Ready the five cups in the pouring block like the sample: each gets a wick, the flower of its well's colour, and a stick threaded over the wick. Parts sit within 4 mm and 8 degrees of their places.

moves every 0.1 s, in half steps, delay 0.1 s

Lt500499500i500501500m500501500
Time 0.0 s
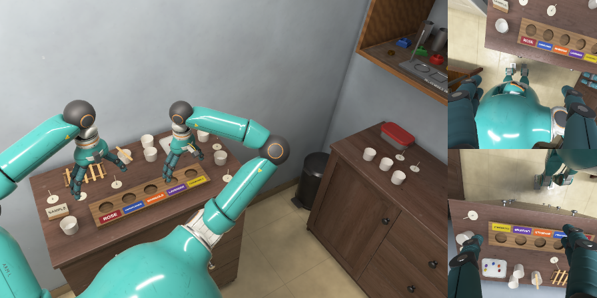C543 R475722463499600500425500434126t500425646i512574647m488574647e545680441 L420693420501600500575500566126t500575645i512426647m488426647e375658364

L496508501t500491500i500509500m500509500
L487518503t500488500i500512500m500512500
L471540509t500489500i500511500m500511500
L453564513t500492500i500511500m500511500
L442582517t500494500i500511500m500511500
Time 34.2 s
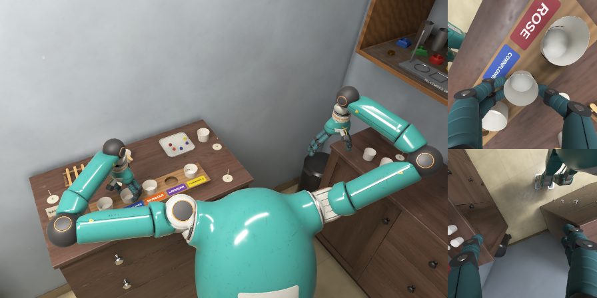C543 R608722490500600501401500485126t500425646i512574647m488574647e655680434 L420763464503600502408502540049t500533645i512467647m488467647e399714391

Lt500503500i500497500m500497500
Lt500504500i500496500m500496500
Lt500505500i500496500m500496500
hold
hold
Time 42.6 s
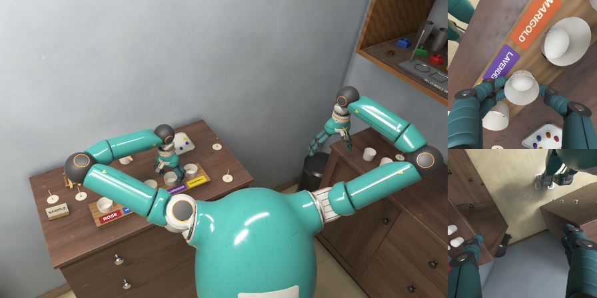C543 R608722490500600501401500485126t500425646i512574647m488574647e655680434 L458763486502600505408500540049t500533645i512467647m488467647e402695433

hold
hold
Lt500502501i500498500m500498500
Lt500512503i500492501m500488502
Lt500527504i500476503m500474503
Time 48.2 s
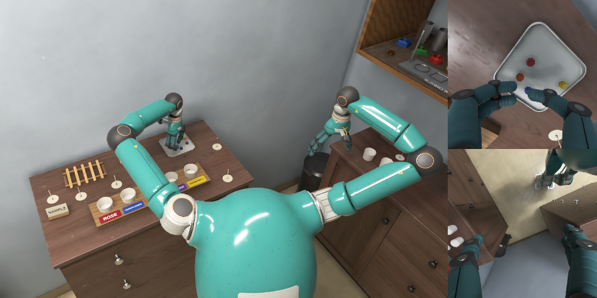C543 R608722490500600501401500485126t500425646i512574647m488574647e655680434 L459767537500600500540500592015t500517629i512484630m488484631e423700472

L481530507
L494528502e500502500
L500520500e503498501
L503510501e500502500
L503508503
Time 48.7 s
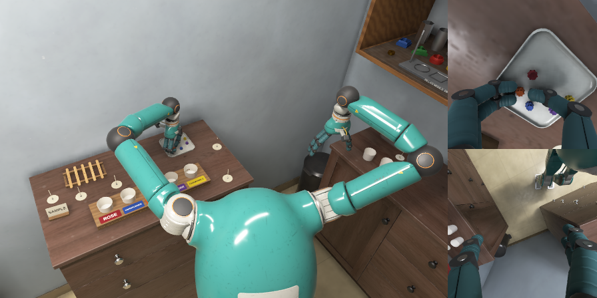C543 R608722490500600501401500485126t500425646i512574647m488574647e655680434 L456774538500600500540500592015t500517629i512484630m488484631e422702472

L502502506
L502502506
L501500502
hold
Lt500496500i500504500m500504500
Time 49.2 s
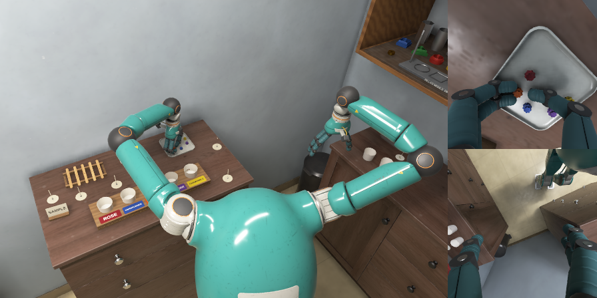C543 R608722490500600501401500485126t500425646i512574647m488574647e655680434 L457774538500600500540500592015t500517629i512484630m488484631e423703473

Lt500495500m500505500
Li500505500m500505500
Lt500496500i500505500m500505500
Li500505500m500505500
Lt500501500i500501500m500501500
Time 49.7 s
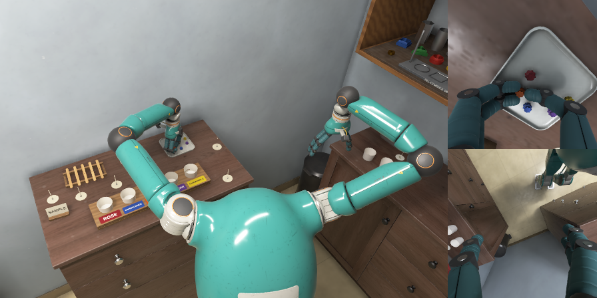C543 R608722490500600501401500485126t500425646i512574647m488574647e655680434 L457774538500600500540500592004t500511630i512490631m488490631e423703473

Lt500500499i500501499m500501499
Li500500499
Lt500497499i500502499m500502499
hold
hold
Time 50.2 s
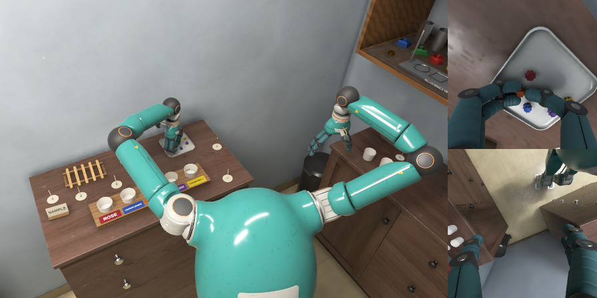C543 R608722490500600501401500485126t500425646i512574647m488574647e655680434 L457774538500600500540500592004t500511629i512490630m488491631e423703473

L500488500500502500500
L496476495500506500500
L474466475500526500500
L452466453500550500500
L432470432500572500500
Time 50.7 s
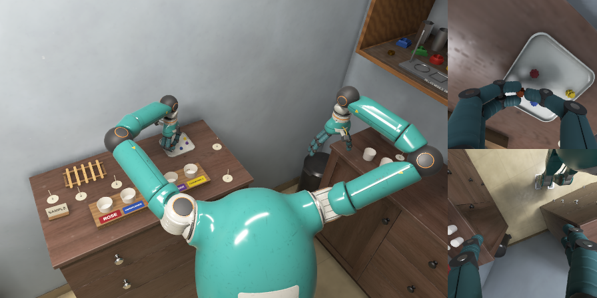C543 R608722490500600501401500485126t500425646i512574647m488574647e655680434 L452768533500600500557500582003t500511629i512490630m488491630e418701467

L422476421500584500500
L416482417500590500500
L416484417500590500500e448502406
L418486416498592501500e458498402
L418488416498592501500
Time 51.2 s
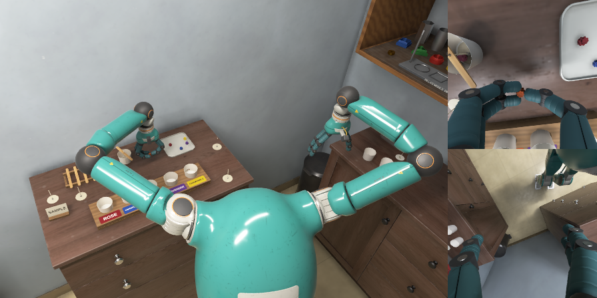C543 R608722490499600501401500485126t500425646i512574647m488574647e655680434 L430763512500600501599500516003t500511629i512490630m488491630e403701441

L416488417498592501500
L417490419498590501500
L426492426498582501500
L435494436500572500500
L455496454500552500500
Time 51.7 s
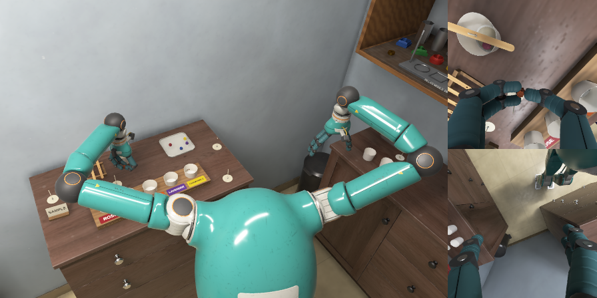C543 R608722490499600501401500485126t500425646i512574647m488574647e655680434 L409760491500600501582500443003t500511629i512490630m488491630e397704417

L473498471498532501500
L488498489498516501500
hold
L500500500
hold
L500502500
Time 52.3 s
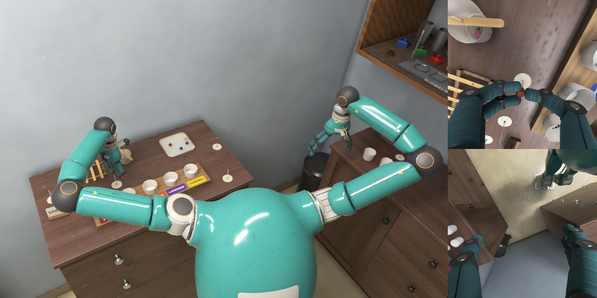C543 R608722490500600501401500485126t500425646i512574647m488574647e655680434 L405760487500600500572500431003t500511629i512490630m488491630e397704413

L498506501
L498512501
L497530499
L499548498
L500554500
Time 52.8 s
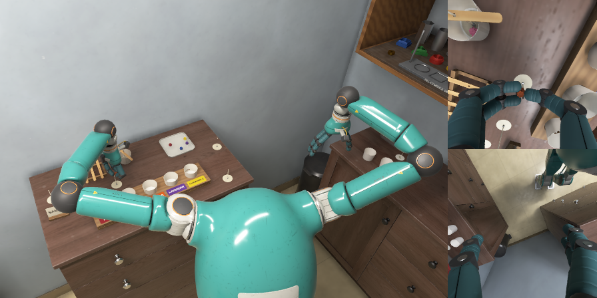C543 R608722490500600501401500485126t500425646i512574647m488574647e655680434 L405766487500600500572500431003t500511629i512490630m488491630e397705413

L501550502
L501536502
L500524500
L500514500
L500508500t500499499i500501500m500501500
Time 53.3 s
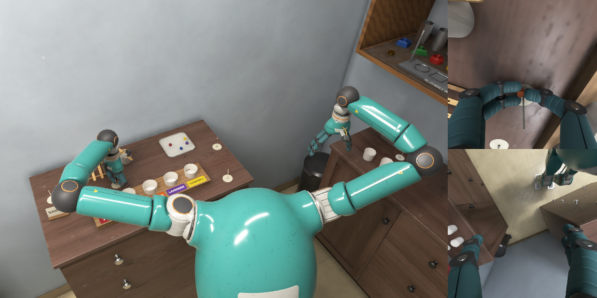C543 R608722490500600501401500485126t500425646i512574647m488574647e655680434 L405775487500600500572500431003t500511629i512490630m488491630e397705414

Lm500501500
Lt500501500i500499500m500499500
Lt500502500i500498500m500498500
Lt500504500i500496500m500496500
Lt500505500i500495500m500495500
Lt500506501i500494500m500492501
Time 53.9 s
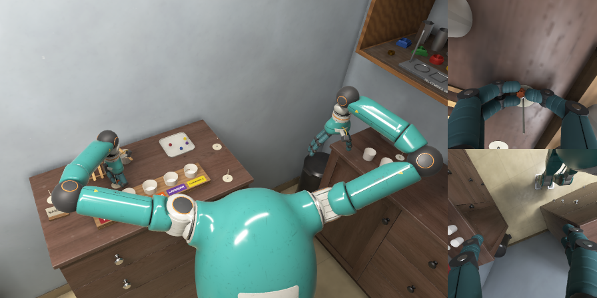C543 R608722490500600501401500485126t500425646i512574647m488574647e655680434 L405775487500600500572500431008t500514629i512488630m488489630e397705414

Lt500505501m500493501
Lt500504501m500494501
Lt500503501i500499500
hold
Li500501500
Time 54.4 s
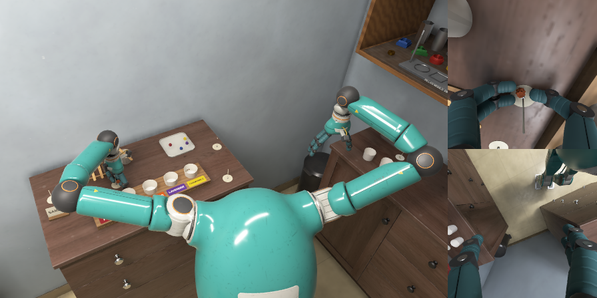C543 R608722490500600501401500485126t500425646i512574647m488574647e655680434 L405775487500600500572500431020t500519629i512483630m488482630e397705414

Lt500500501m500500501
Lt500497500m500501500
Lt500497499
hold
Lm500501500
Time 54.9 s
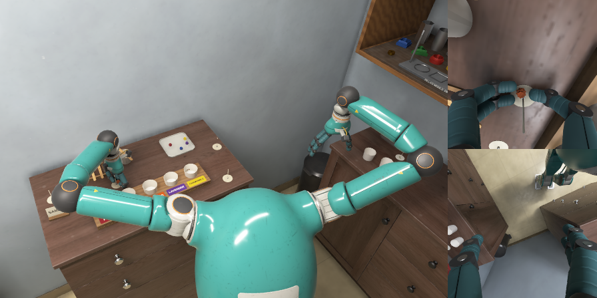C543 R608722490500600501401500485126t500425646i512574647m488574647e655680434 L405775487500600500572500431017t500517629i512484630m488482630e397705414

L500498500t500499500m500501500
L500492500t500501501
L500484500
L499476498500494500500
L496468499500462500500t500498500i500501500m500501500
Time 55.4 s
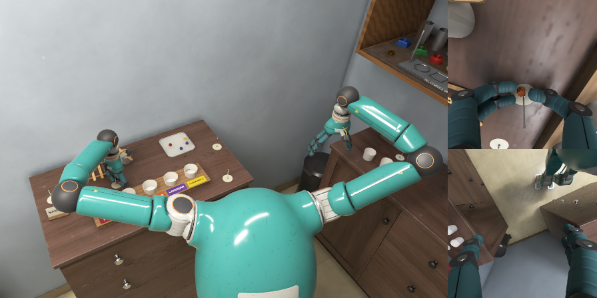C543 R608722490500600501401500485126t500425646i512574647m488574647e655680434 L405773487500600500573500431017t500517629i512484630m488483630e397705413

L493464498500426500500t500499500
L495468498500408500500t500498499
L494476496500412500500t500501500
L497488497500444500500
Lt500501501
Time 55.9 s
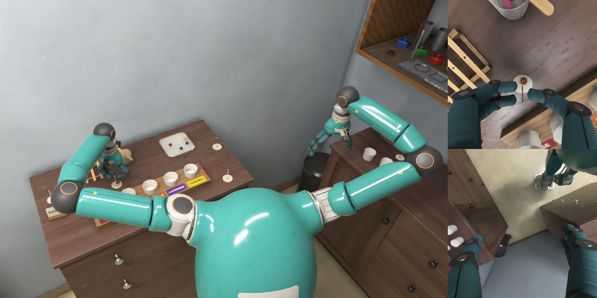C543 R608722490500600501401500485126t500425646i512574647m488574647e655680434 L404765486500600500599500490015t500516629i512485630m488484630e397704412

hold
L500500500500500500500
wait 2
L501498502
Lt500495500i500504501m500503501
Lm500504501
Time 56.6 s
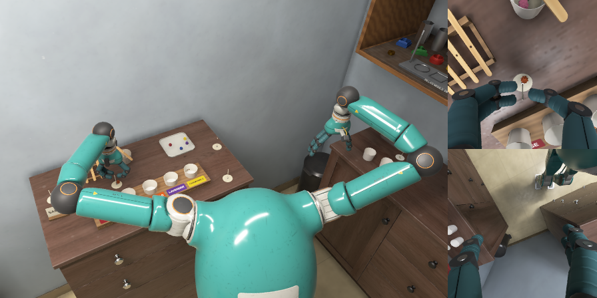C543 R608722490500600501401500485126t500425646i512574647m488574647e655680434 L404765487500600500600500494014t500516630i512485631m488485630e397704412

Lt500495499i500505500m500505500
Lt500496500i500506500m500505500
Lt500497500i500506500m500505500
Lt500497500i500505500m500505500
Lt500496500i500504500m500505500
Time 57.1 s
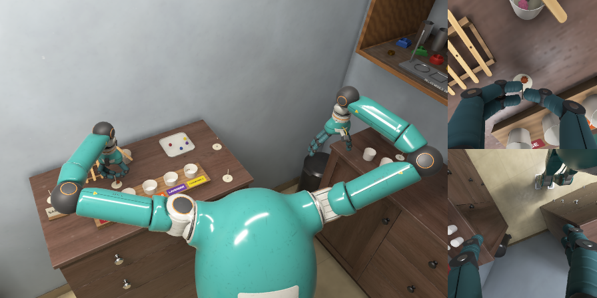C543 R608722490500600501401500485126t500425646i512574647m488574647e655680434 L404765487500600500600500494000t500510630i512494631m488492631e397704412

L500498500t500496500m500504500
L500494500t500499499i500502499m500501499
L500488500t500499498i500502498m500502498
L502486499i500503498m500503498
L502490499t500498499i500502499m500502499
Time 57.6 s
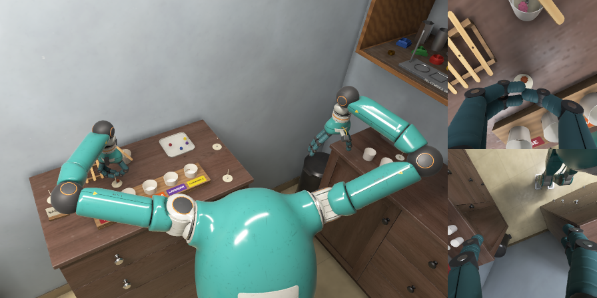C543 R608722490500600501401500485126t500425646i512574647m488574647e655680434 L404763487500600500600500494000t500507629i512497630m488495630e397704412

hold
Lm500501500
hold
L500500500501500502500
L506496498501500515500
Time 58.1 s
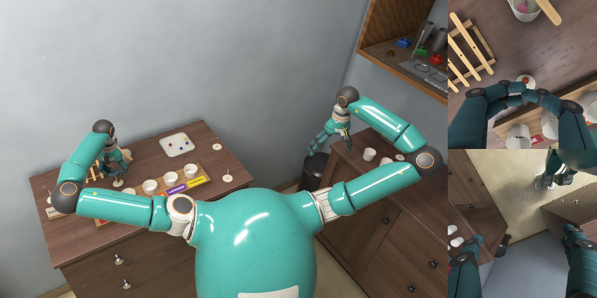C543 R608722490500600501401500485126t500425646i512574647m488574647e655680434 L404762487499600500600501494000t500507629i512497630m488495631e397704412

L512492498502500525500m500502499
L516490499503506520500
L520488495501514508500
L533482491499526503500
L550474485500540500500
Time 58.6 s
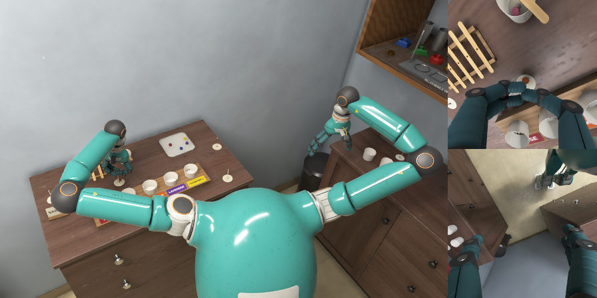C543 R608722490500600501401500485126t500425646i512574647m488574647e655680434 L409759485487599503598514483000t500507629i512497630m488495630e397704412

L569466478500556500500
L584462475499570498500
L593462474499576498500
L593466474500576500500
L579476477498566501500
